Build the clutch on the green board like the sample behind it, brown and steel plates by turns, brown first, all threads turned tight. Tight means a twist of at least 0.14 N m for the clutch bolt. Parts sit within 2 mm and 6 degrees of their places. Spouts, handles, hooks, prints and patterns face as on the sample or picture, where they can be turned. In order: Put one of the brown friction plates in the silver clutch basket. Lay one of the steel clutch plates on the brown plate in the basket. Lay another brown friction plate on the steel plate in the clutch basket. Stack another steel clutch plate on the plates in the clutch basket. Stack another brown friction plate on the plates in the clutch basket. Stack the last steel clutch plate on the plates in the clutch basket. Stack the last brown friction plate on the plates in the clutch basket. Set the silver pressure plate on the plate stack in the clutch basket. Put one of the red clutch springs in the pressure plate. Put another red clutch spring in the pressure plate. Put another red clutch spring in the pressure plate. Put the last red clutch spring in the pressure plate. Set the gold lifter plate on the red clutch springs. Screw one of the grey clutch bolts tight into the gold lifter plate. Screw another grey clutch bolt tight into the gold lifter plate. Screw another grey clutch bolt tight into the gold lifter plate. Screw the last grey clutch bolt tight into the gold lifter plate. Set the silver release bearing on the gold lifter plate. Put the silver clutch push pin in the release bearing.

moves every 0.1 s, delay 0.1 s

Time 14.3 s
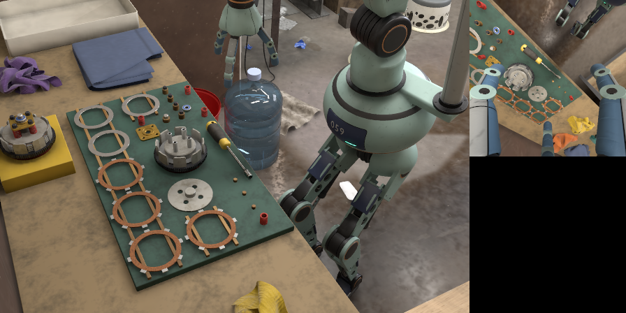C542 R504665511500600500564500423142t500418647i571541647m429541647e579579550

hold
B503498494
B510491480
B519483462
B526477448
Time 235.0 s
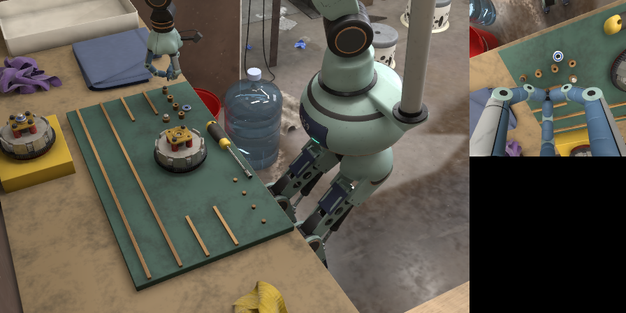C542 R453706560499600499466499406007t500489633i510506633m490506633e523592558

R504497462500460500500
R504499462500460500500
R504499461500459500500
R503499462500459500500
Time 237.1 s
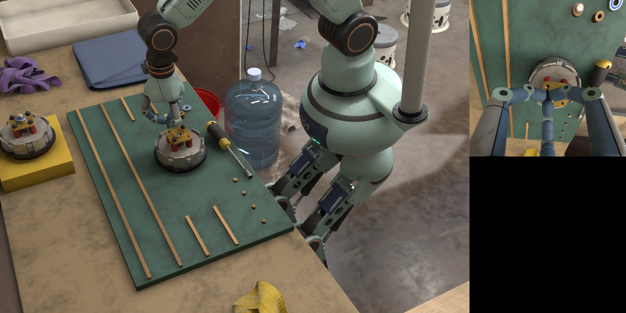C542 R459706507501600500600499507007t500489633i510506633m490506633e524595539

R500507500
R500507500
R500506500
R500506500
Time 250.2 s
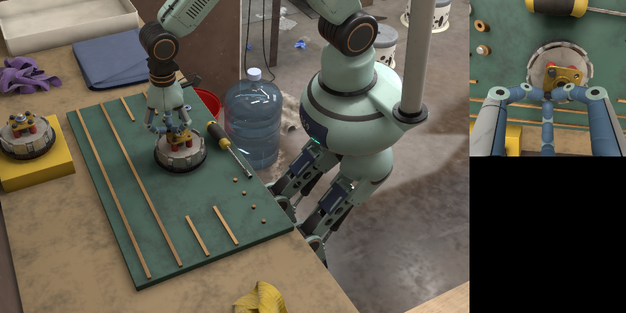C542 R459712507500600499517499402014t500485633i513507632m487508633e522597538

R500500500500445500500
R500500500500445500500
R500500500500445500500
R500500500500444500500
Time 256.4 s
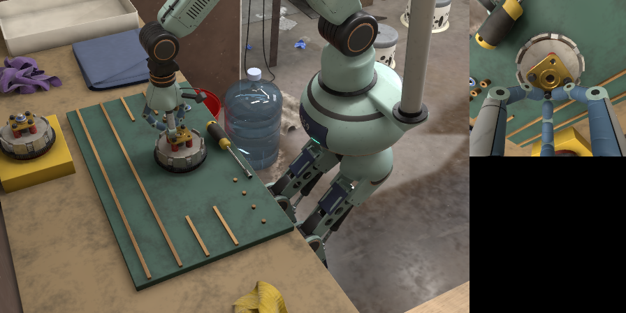C542 R459712507500600499440500420014t500485632i513508633m487508632e522597538

R500500500500445500500
R500500500500445500500
R500500500500444500500
R500500500500444500500
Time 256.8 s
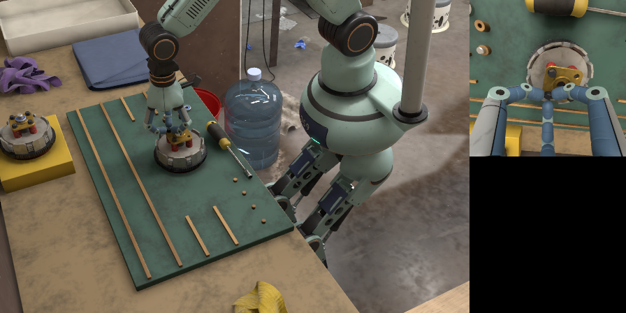C542 R459712507500600499518499402014t500485632i513508633m487508632e522597538

R500500500500445500500
R500500500500445500500
R500500500500445500500
R500500500500444500500
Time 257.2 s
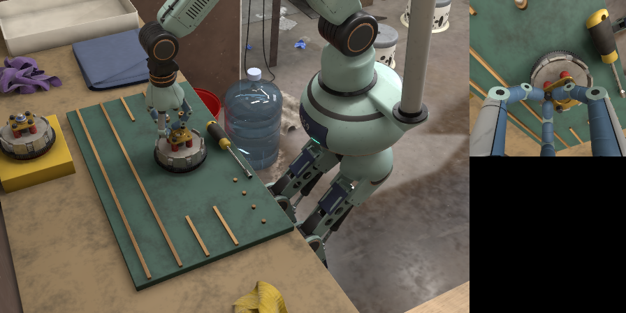C542 R459712507500600500584499447014t500485632i513508633m487508632e522597538

R500500500499449500500
R500500500499468500500
R500500500500489500500
hold
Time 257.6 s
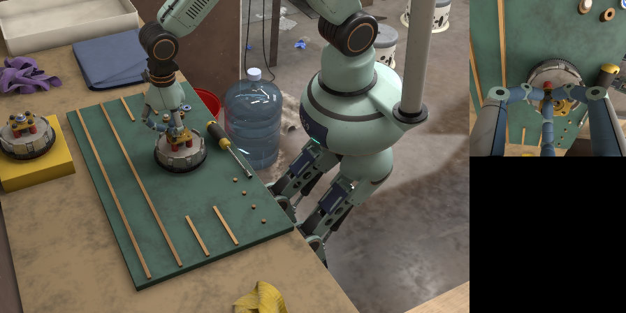C542 R459712507501600499599500513014t500485632i513508633m487508632e522597538

hold
R500500500500501500500t500505500i496498500m504498500
R500500500500504500500
R500500500500515500500i496498500m504498500
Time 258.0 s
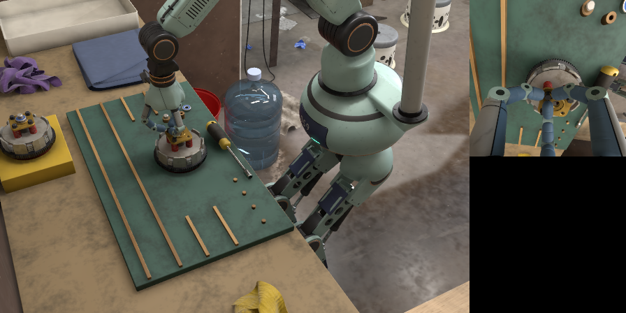C542 R459712507501600500599500514013t500486632i513507633m487507632e522597538

R500500500500528500500t500504500i495497500m504497500
R500500500500541500500t500499500m500499500
R500501500500550500500t500502498i496498497m503497497
R500501500500555500500t500503497i495498495m505497495
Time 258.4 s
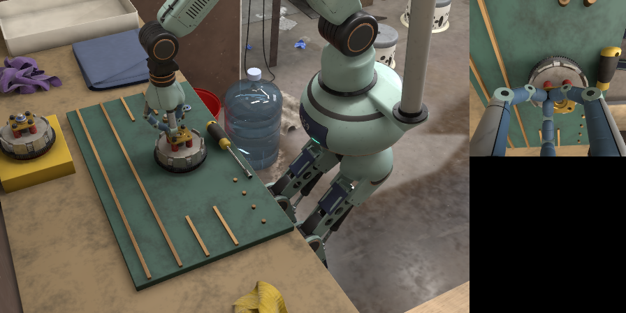C542 R459711507500600499597499475006t500490633i510505634m491506633e522597538

R499501500501556500500m505497497
R499501500501555500500m505497496
R500500500500555500500i495497496
R500500500500556500500t500504498i494496495m506497496
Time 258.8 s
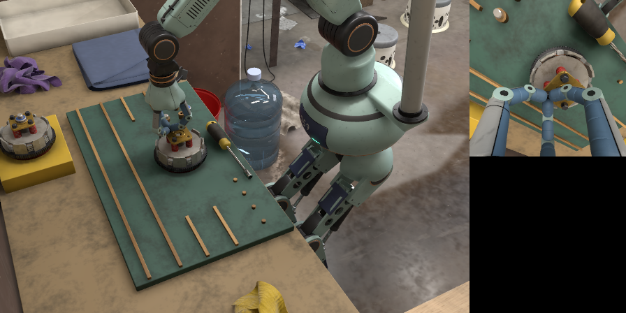C542 R459712507500600500557500418005t500490632i509506633m491506632e522597538

R500500500500555500500
R500500500500555500500t500505497i493495495m507496495
R500500500500555500500i492495494m508496494
R499500500500556500500
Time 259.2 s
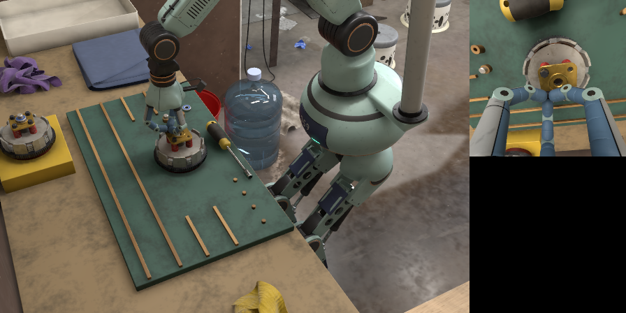C542 R459712507500600500468500405005t500490632i509506632m491505632e522597538

R499500500500555500500t500506496i491494493m510495493
R499500500500555500500
R499500500500556500500
R499500500500556500500
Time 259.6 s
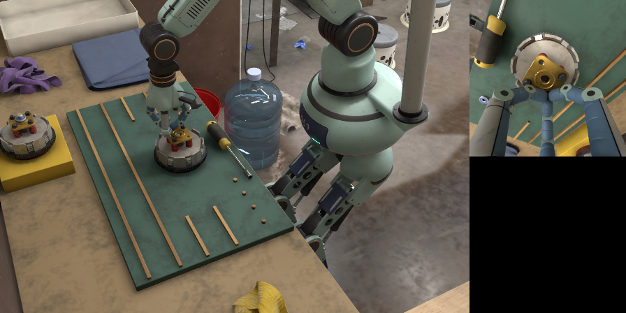C542 R459712507500600500408500460005t500490632i509505632m491505632e522597538

R500500500500555500500t500507495i490494492m510496492
R500500500500555500500
R499500500500555500500
R499500500501555500500
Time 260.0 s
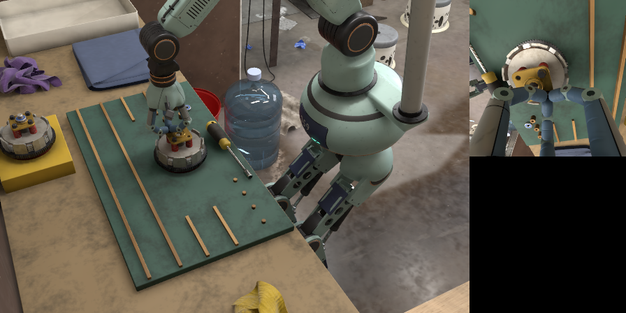C542 R459712507500600500409500541005t500490632i509505632m491505632e522597538

R499500500501555500500
R499500500500555500500
R500500500500556500500
R500500500500556500500
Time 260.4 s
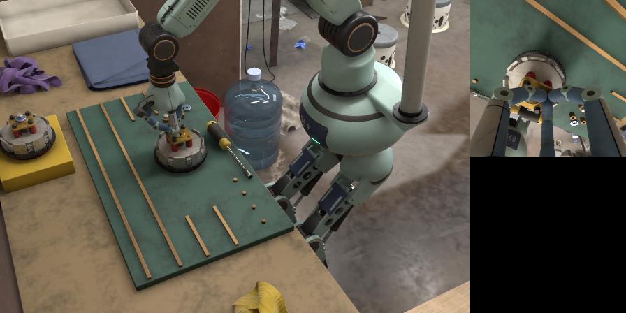C542 R459712507501600500468500595005t500490632i509505632m491505632e522597538

R500500500501551500500
R500500500501532500500
R500500500500512500500i491493492m511496492
Rt500506496i493494494m509497494
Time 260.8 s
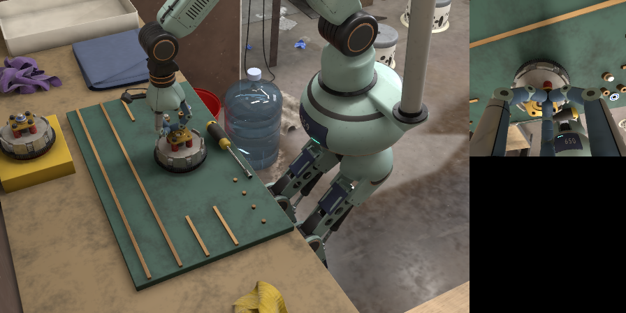C542 R459712507501600500535500594005t500490632i509505632m491505632e522597538

Rt500505497i494495495m508498495
Rt500504497i496496496m506498496
R500500500500499500500t500501499i498499499m502499499
R500500500500496500500t500499500i501501500m499501500
R500500500500485500500t500496500i503502500m497502500
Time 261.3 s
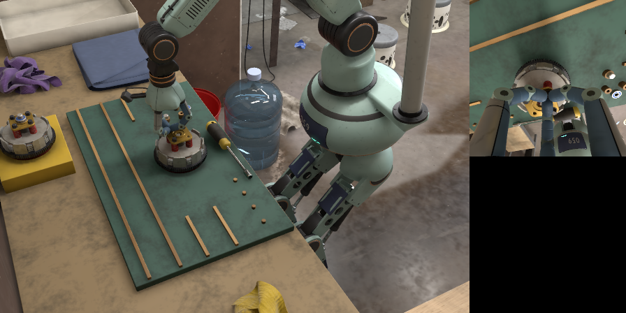C542 R459712507501600500537500593005t500490632i509505632m491505632e522597538

R500500500500472500500t500495500i504502500m496502500
R500500500500459500500m497502500
R500500500500450500500
R500500500500446500500m499501500
